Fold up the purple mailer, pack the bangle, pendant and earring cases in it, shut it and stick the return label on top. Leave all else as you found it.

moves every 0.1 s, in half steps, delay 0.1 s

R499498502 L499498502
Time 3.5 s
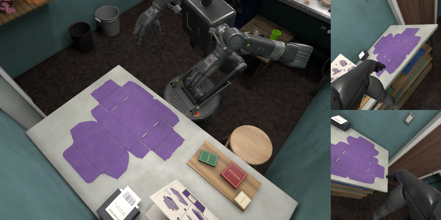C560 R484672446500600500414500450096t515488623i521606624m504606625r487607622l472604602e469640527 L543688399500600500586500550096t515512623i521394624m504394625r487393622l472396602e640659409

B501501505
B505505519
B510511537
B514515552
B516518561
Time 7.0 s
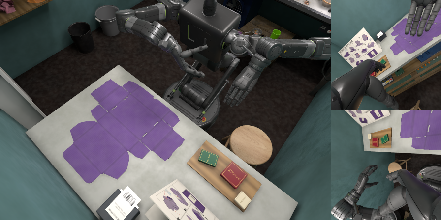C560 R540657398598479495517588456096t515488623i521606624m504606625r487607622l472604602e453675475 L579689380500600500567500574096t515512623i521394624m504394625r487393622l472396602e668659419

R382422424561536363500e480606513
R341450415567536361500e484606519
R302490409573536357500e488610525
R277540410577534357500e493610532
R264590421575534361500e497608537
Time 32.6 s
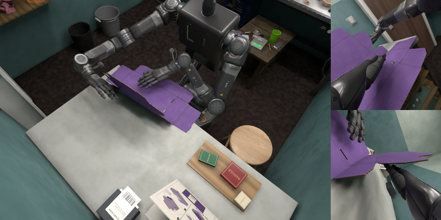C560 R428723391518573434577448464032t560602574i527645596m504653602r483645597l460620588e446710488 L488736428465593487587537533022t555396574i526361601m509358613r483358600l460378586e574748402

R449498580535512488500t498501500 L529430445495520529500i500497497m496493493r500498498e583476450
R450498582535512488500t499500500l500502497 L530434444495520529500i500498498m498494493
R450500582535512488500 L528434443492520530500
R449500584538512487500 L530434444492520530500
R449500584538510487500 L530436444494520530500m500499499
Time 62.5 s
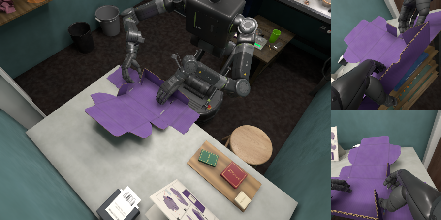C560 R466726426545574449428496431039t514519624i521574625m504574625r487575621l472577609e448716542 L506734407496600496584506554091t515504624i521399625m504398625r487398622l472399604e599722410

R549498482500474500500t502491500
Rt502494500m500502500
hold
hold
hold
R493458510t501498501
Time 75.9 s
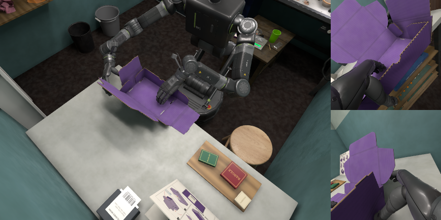C560 R446720413565549442444479420096t513493623i520601625m504607623r487606621l472604602e455726532 L506734407496600496584506554090t516504624i521399625m504398625r487398622l472399604e599722410

R539486533489488499500t503536499i500478502m500485502r500496500l500497502
R535486524504490488500t504532495i500479497m500480499r500491500l500493504
R530482517515494478500t503518497i500485496m500484499r500490500
R524478505524498474500t502499502i500494498m500496500r500494500
R523476498529502474500t503489502i501497498m500496501r500486500l500488503
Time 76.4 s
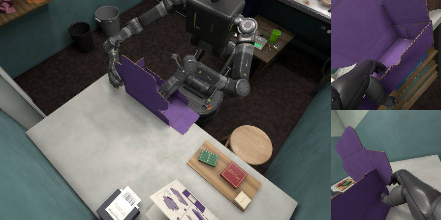C560 R453717420572543446448483416025t512537622i520576626m504580624r488594622l472596606e453726536 L506734407496600496584506553089t516504624i521399625m505401625r487398622l472399604e599722410

R524478492529506477500t504475502i501506499m500502501r500490500l500491502 L507530504m499508502
R526484488528512480500t506470501i501514500m500507501r500498500l500498501 Lm499506502
R530494484519520494500t508464500i501520500m500514500r500509500l501506499e487472503
R535506479511526510500t509485500i501500500m500497500r500496500l500498500 Lm500504503
R531516482502528523500t507490499i500497500m500498500r500498500l500497501 Lm500503503
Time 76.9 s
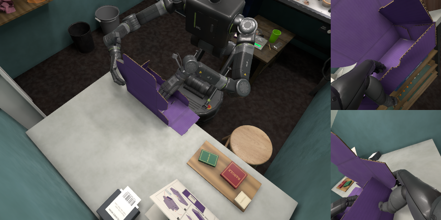C560 R457713419573545447439506421074t513501624i521591626m504590626r487590622l473592608e450719536 L506734407496600497584505553088t516504624i521399625m504403625r487398622l472399604e599722410

R529526486497524530500t506493499i500501500m500503500r500503500l500503499
R519522489496516522500t502488498i500512500m500513500r500513500l500510497 Lt501500500m500502502
Rt499484497i500513500m500516499r500514499l500512495 Lm501501502
Rt496487497i500511499r500511499 Lm501501502
Rt494492497 Lm500500502
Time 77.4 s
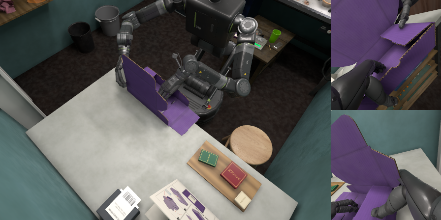C560 R460716417558553438429495430096t524485622i521599626m504599625r487599622l472599605e450720538 L507734407496600497584505554089t517504624i521399625m504402626r487398622l472399604e599722410

Rt492498498m500502500r500503500l500502499 L504528502m500499502
Rt492502500
Rt490506502 Lm500498501
Rt490508503
Rt491511504 Lm500498501
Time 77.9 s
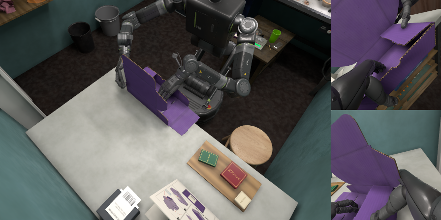C560 R461716417558553438429495430096t521482620i521603625m504603625r487604621l472602604e450720538 L507734408496600497584505554089t517504624i521399625m504401626r487398622l472399604e599722410

Rt492512503 Lm501498501
Rt493513503 Lm501497501
Rt493511502
Rt494508501
Lm501497501
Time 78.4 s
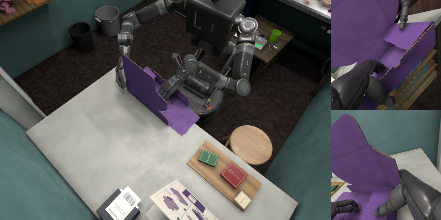C560 R461716417558553438429495430094t516493624i521603625m504603625r487604621l472602604e450720538 L507734408496600497584505554090t517504624i521399625m504400625r487398622l472399604e599722410

Lm501496501
Rt494502499
Rt495500499
Rt495499499 Lt499500500
Lm501495501
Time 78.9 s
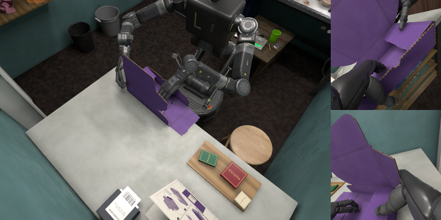C560 R461716417558553438429495430091t514496624i521603625m504603625r487604621l472602604e450720538 L507734408496600497584505554090t517504624i521399625m504400625r487398622l472399604e599722410

Rt496500499
Lm501494502
hold
Rt497500500
hold
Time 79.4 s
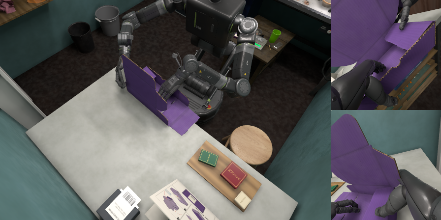C560 R461716417558553438429495430092t514496624i521603625m504603625r487604621l472602604e450720538 L507734408496600497584505554090t516504624i521399625m504400626r487398622l472399604e599722410

Rt498500500 Lm501493500
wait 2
Lm501492500
Lm501492501
Rt498500500
hold
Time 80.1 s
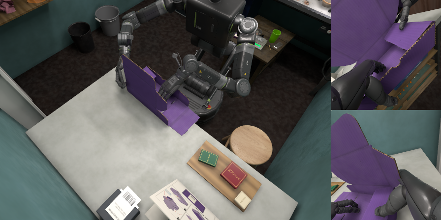C560 R461716417558553438429495430092t515496624i521603625m504603625r487604621l472602604e450720538 L507734408496600497584505554090t516504624i521399625m504399625r487398622l472399604e599722410

hold
Lm501491500
hold
Rt498499500
R500506496502502501500t498501501i500498500m500498500r500498500l500499501
R501510503506514496500t498497499i500503499m500503500r500503500l500502499 Lm501491500
R500514509509528491500t498500500i500499500m500499500r500499500l500499500
R499516515510536489500t498495499i500505499m500505500r500504500l500504498
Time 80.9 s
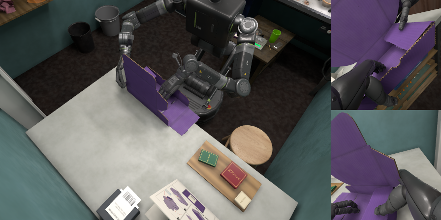C560 R461717418554553435424499436092t516496624i521603625m504604625r487605621l472602603e450721539 L507734408496600497584505554091t516504624i521399625m504398625r487398622l472399604e599722410

R496516516511538487500t498500500i500498501m500498500r500497500l500499500 Lm501491500
R496514518512540488500t497495499i500503499m500504500r500503500l500503498 Lm501492500
R496514518512540488500t497497499i499500500m500499500r500499500l500500501
R498512517512540490500t496493498i500507497m500506498r500506498l500505497
R500512518513538491500t496496498i500501499m500499500r500499500l500499501e503502479
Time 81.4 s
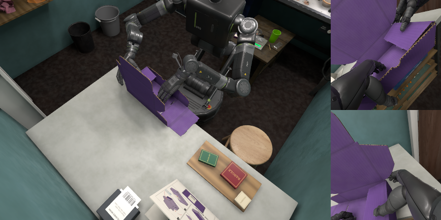C560 R460719422539555426409511460096t517493624i521606624m504605625r487606621l472605602e452724539 L507734408496600497584505554092t516504624i521399625m504396625r487398622l472399604e599722410

R504508515515532496500t495497499i500502499m500503499r500503499l500503498 Lm500495501
R505502512517524502500t495503500i500497502m500497501r500498501l500499500
R509498509516518504500
R509496509515514505500t496499500i500498501m500499501r500500501l500498501 Lm500496501
R507496508515512505500t497500501i500497501m500495500r500495500l499499501
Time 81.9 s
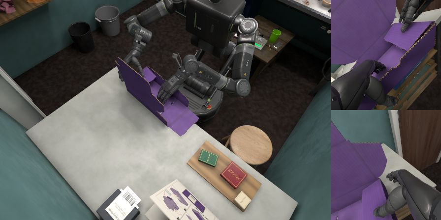C560 R461720426523563426403516484096t517494624i521605624m504605625r487606621l473601604e452723533 L507734408496600497584505554091t516504624i521399625m504396625r487398622l472399604e599722410

R508496506515512505500t498502501i500495501m500495500l499499501
R509496504513510506500t498505500i500492501m500495500r500495500l499498501 Lm500497501
R509496504512508508500i500494500m500494500r500494500l500496502
R510494503510506512500t498503499i500495500r500494500l500496502
R511494501508504515500t497505500i500495500m500495500r500495500l500496502 Lm500498501
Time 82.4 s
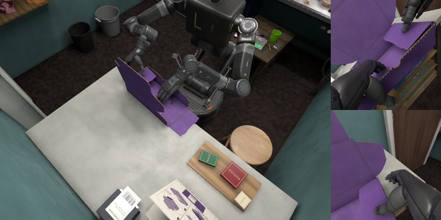C560 R463718429512572432401511495084t518497624i521596625m504597625r487597621l472595607e453719525 L507734408496600497584505554091t516504624i521399625m504396625r487398622l472399604e599722410

R512492499506502519500t497506500i500495500m500495500r500494500l500496502
R512494499505498521500t497506500i500495500m500495500r500494500l500496502
R511492496505492522500t497506500i500495500m500495500r500494500l500496501 Lm500499502
R510494494505484525500t497505500i500495500m500495500r500494500l500495501
R509494491506476528500t497505500i500495500m500495500r500495500
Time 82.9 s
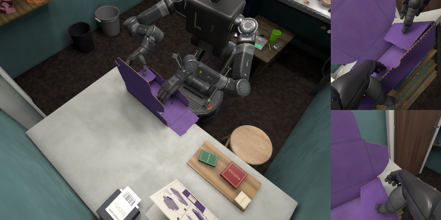C560 R466716428501576435401494491068t518505624i521588625m504589625r488588621l472588609e453717522 L507734408496600497584505554091t516504624i521399625m504397625r487398622l472399604e599722410

R507496490506470528500t497505500i500495500m500495500r500495500l500496500e487482518 Lm500500501
R507498490507468526500t497504500i500495500m500495500r500496500e485480522
R507498490507466526500t497504500i500495500m500495500r500495500l500497500
R505496489507466526500t496504500m500495500l500498500
R505496489507466526500t497507500i500496500m500498500r500496500l500497500 Lm501501502
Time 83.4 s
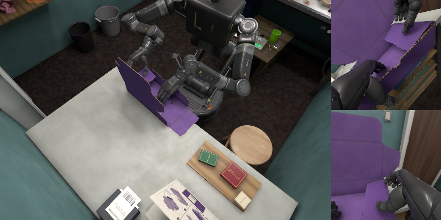C560 R468715426500580440410474465054t519511625i521580625m504581625r488581621l472583609e450712526 L507734408496600497584505554091t516504624i521399625m504397625r487398622l472399604e599722410

R505496489508466524500t498521497i500489499m500495499l500497500
R505498489510464521500t498529494i500485498m500493499r500496500l500496500
R504500491513464518500t500533490i500481496m500488498 Lm500502502
R504500491516464512500t500518494i500488497m500489498r500496500l500497500
R504500491521466508500t497476506i500509502m500501501 L502528501
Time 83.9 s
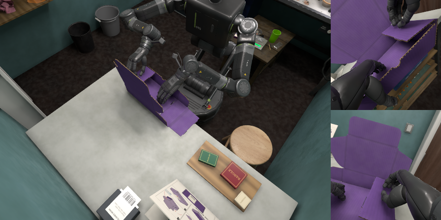C560 R470715425503585448430465438002t518547616i521560622m504570623r488576621l472578609e448708530 L507734408496600497584505554091t516504624i521399625m504397625r487398622l472399604e599722410

R504502491525466503500t497472508i500512503m500503502r500497500l500497500
R507504490526468502500t497475506e495466493 Lm500502502
R509510491527468500500t497483504i500501501m500498501r500497500l500496500
R508510493527468500500t497485503
R508512493526468502500t497485502
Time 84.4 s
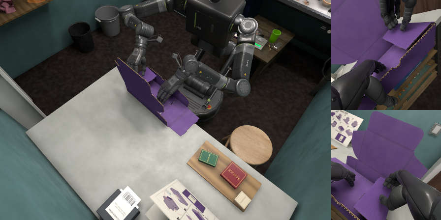C560 R472714424513594469451479416027t516529623i521571625m504571626r488572621l472573609e447700528 L507734408496600497584505554091t516504624i521399625m504397625r487398622l472399604e599722410

R504512496520478501500t497484502 Lm501503502
Rt497484502
Rt497484502
Rt497484502 Lm500503502
Rt497484501
hold
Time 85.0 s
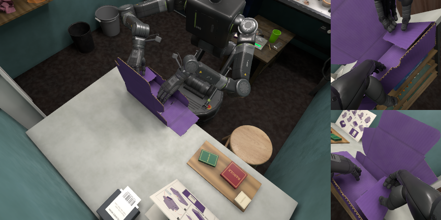C560 R472714423514596478459486410030t516525624i521571626m504570626r488571621l472573609e447698525 L507734407496600497584505554091t516504624i521399625m504397625r487398622l472399604e599722410

Rt496486501i500499500m500499500r500499500l500499500 Lm500504502
R502514501506492501500
R504516497517480502500t496487501l501500500
R502516496525472503500l500501500
R501516498526468506500t497486501i500501500m500501500r500501500l500501500
R500514500525466508500t498486500i500502500m500502500r500502500l500502500
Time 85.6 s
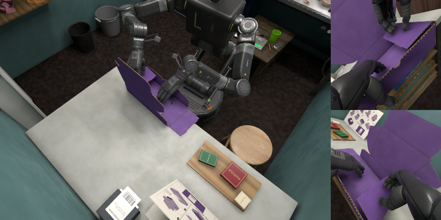C560 R473715423515598491472495404034t513520625i521570626m504569626r488570621l472572609e449695521 L507734407496600497584505554091t516504624i521399625m504397625r487398622l472399604e599722410

R499510502525466508500t499490500i500501500m500501500r500501500l500501500 Lm500505502
R496508503524468510500t498489500i500502500m500503500r500502500l500503500
R496506504524468510500t499493500i500502500r500502500
R496504504522466509500t501503500i500503500m500504500r500503500l500503500
R496504504522466509500t502504499i500504500m500505500r500504500l500503500 Lt501500500
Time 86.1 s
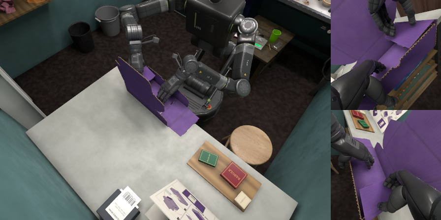C560 R473716424507599513500513401050t513508625i521573626m504574625r488573621l472576609e452690512 L507734407496600497584505554091t516504624i521399625m504398625r487398622l472399604e599722410

R496506504516464508500t502508499i500497499m500499500
R497508505511462505500t503522496i500489497m500495499
R496510509501460503500t502518497i500491498m500496499l500501500
R495512511494462499500t500506499i500501500m500500501r500501500l500501500
R492514512488462496500t499490502i500510502m500505502l500502500e488518523 Lt499500500m499505502
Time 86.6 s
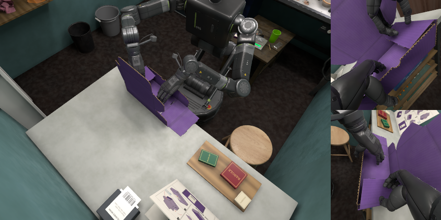C560 R472716426496598520530521407024t516530622i521565623m504572623r487576621l472578609e454690510 L507734407496600497584505553091t517504624i521399625m504398625r487398622l472399604e599722410

R492518512485462495500t499491502i500508502m500502502r500498500l500497500
R494524513484464492500t500493501i500505501m500504502r500499500l500499500
R494536513481468488500t498495501i500501500m500503502l500501500 Lt499502501m500506502
R492548512478472485500i500498500m500500501r500497500l500498500 Lt499503501
R489562513478472482500t498499501r500496500l500496500 Lt499503500
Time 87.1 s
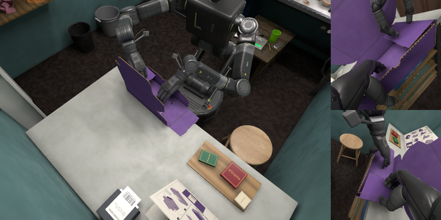C560 R471716427498600503557504418033t517526622i521575625m504574625r488576621l472579610e451696516 L507734408496600497584505553093t516506624i521399625m504397625r487398622l472399604e599722410

R488582510485474486500t499510499i500492499m500496499r500494500l500493500 L500530500t499502500
R493604505495480493500t500517497i500488497m500494498 Lm500509501
R495504491504504502500t499510500i500490498r500499500l500499500 L494504495501500498500m501510501
Rt499504503r500498500l500498500 L495504493
Rt498487508m500498500r500496500l500496500 Lm502509502
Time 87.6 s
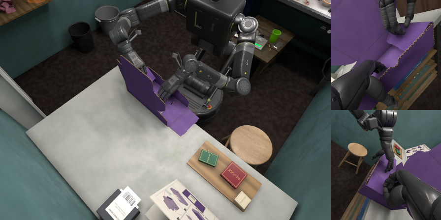C560 R470718428503600496566494425003t518548616i521564623m504568624r488570621l472572610e451699517 L506735407495600496584506554095t515509624i521399625m504399625r487398622l472399604e599723410

Rt499495502i500498500r500501500l500501500 Lt500499500
R504500506498500499500t499497501m500498500r500503500 Lm500504501
Rt498476506i500508502m500504502 Lt500499500
Rt499473506i500510502 Lt500499500m500502500
Rt499471505 Lm499501500
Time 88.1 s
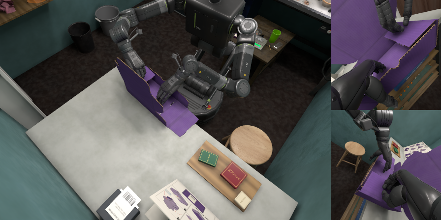C560 R470715427503600494565493424015t515537621i521566625m504568625r488571621l472573610e450698517 L506734407496600496584506554093t515509624i521399625m505402626r487398622l472399604e599722410

R498510504t500475503 Lt500499500
Rt500482501i500501500 Lm499500500
Lm499499500
Rt500492501 L502510501t500499500
Rt500499501 L502516501t500498500m500498500
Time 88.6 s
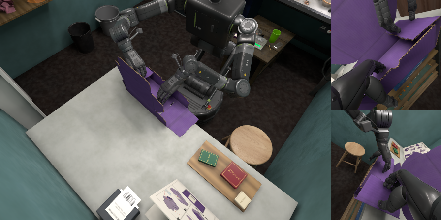C560 R470715427503600494565493424042t515513625i521570625m504571625r488571621l472573610e451698517 L506734407496600496584505554093t515508624i521399625m504402626r487398622l472399604e599722410

Rt500501500i501501501 L502518501t500497501
Rt500503500 Lt500497501m500497500
Rt501504500 Lm500496500
Rt500506500
Rt500507499 Lm500496501
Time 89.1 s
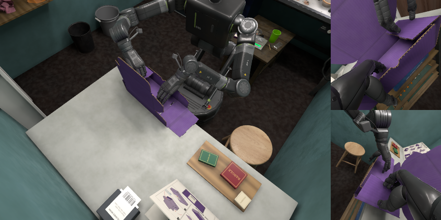C560 R470715428503600494565493424041t515515625i521571626m504571625r488571621l472573610e450698517 L506735407495600496584506554090t515504625i521399625m504401625r487398622l472399604e599722410

R502514501504500502500t500508499i500499500 Lm500495501
R503512499513502511500t501509499 L500518500
R503508499523502520500t500508499 L500522500m500494501
R503506499530502526500t501510498i500494499m500498499r500497500l500497500 L500524500
R501506503531504528500t500507498i500493499m500497499r500499500l501500500e516454463 Lm499493500
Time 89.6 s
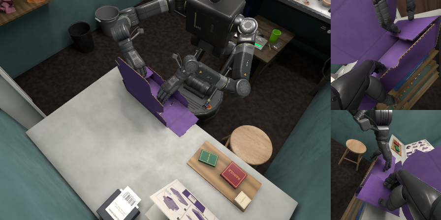C560 R470714428495600502564505424033t515523624i521573626m504571625r488571621l472573610e452693512 L506735407494600495584507554089t515504625i521399625m504401625r487398622l472399604e600723410

R497506505529504528500t500503499i500494499m500499499r500501500 L500524500m499492500
R493506505526504524500t500496501i500501500m500503501r500504500l500504500 L500524500
R490506506516504512500t500491502i500507501m500506501r500505500l500505500 L500526500m499492501
R489508508507504504500t500493501i500506501m500504501r500503500l500503500 Lm499491501
R488510512499504497500t500492500i500511501m500507500r500506500l500506500
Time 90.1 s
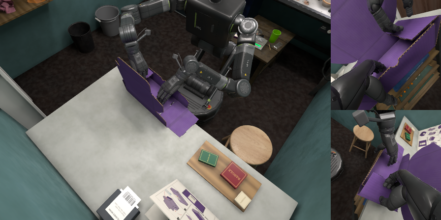C560 R470714429480596519560528425032t515523624i521569625m504572625r488573621l472575610e455686507 L507735407494600495584508554090t515504625i521399625m504400625r487398622l472399604e600723410

R488512510498504495500i500511501m500506500 Lm499491501
R490512506t500496500i501511500m500504500 Lm499490500
Ri501509500
Ri501509500 L499528497t500502500
Lt500503499m500491500
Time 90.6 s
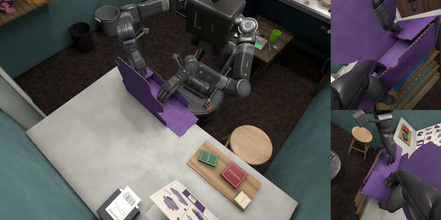C560 R468713430483597518559524423047t515515624i521577625m504578625r488579621l472581610e454688510 L506735407494600494584508554091t515504625i521399625m504398625r487398622l472399604e600723410

R497512501 Lm500492501
R494512504497500496500t500496500i500513501m500504500r500504500l500504500 Lt499502499
R489514508488500488500t500499500i500510501m500502500r500501500l500501500
R486516511480500481500t500495500i500516500m500507500r500505500l500505500 L500526500t499500500
R487518509478500478500t500499500i500511500m500501500r500500501l500502500 Lt500500501m500495501
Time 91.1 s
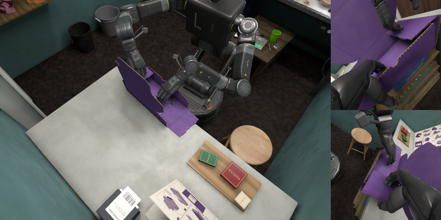C560 R468713431486598514560519423052t515513624i521580625m504581625r487581621l472583610e452689512 L506735407493600494584509554095t515507624i521399625m504396625r487398622l472399604e600723410

R490518506476500477500t500497500i500513500m500502500r500503500l500503499 L500528500t500501501
R494520504477500475500t500499500m500499500r500499500 Lm500497501
R495520502476502477500t500500499i500498500m500499500r500500499l500499500
R497520501477502475500t500501500i500497500r500499500 Lt501498500i500501500m500499501r500502500
R501518498478502478500t500503500i500495500m500498501r500498500l500496500 Lt500494502i500504501m500502501r500505500l501503502
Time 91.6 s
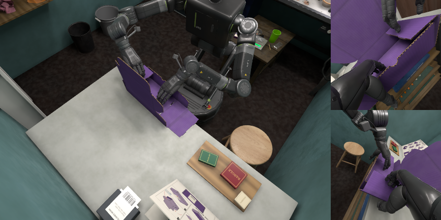C560 R467716432507599492561490422061t515511624i521592625m504582625r487583621l472586609e448700523 L506735407493600494584509554096t515508624i521398625m504394625r487398622l472399604e600724410

R507518490481504480500t500503500i500495500m500498501r500497500l500496500 Lt500493502i500505501m500503501
R515520483492504489500t500504500i500489500m500497501r500495500l500496500e504518506 Lt500493502i500505501m500504501r500504500l501504502
R523522476505504503500t500505500i500498500m500500501r500497500 Lt500497500
R520522477512502508500t501521497i500493500m500498501l500498500 Lt501500500i500502500
R515520483t503537490i499486498m500494499 L503528499t500502499m501502501
